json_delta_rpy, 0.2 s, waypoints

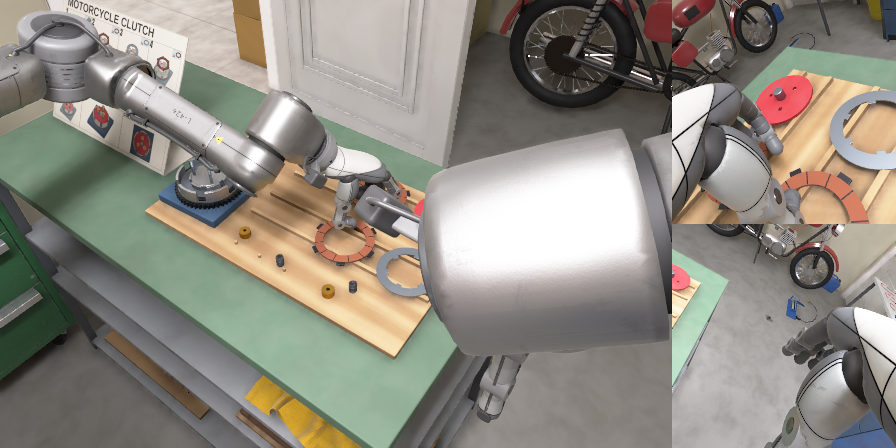R 535 -318 304, 0 0 -100, 100 0 0, 104, tips 9 -10 133, 25 112 135, 7 113 135, -11 113 131. L 713 52 50, -1 -13 -99, -97 24 -2, 23, tips 15 -23 122, 17 -78 123, 7 -47 80, -11 -43 71. Camera 283 -391 659, 45 55 -71, 76 -65 -2

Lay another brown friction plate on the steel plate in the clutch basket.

{"right": {"position": {"x": 0.6, "y": 0.7, "z": 0.8}, "rotation": {"roll": -0.2, "pitch": 0.1, "yaw": 0.0}}, "left": {"position": {"x": 0.0, "y": 0.0, "z": -20.0}, "rotation": {"roll": 0.1, "pitch": -0.3, "yaw": 0.1}, "thumb": {"thumb_x": 0.1, "thumb_y": 0.1, "thumb_z": -0.1}, "index": {"index_x": -0.2, "index_y": 0.0, "index_z": -0.1}, "middle": {"middle_x": 0.0, "middle_y": 0.2, "middle_z": -0.7}, "ring": {"ring_x": 0.0, "ring_y": 0.0, "ring_z": 0.1}}}
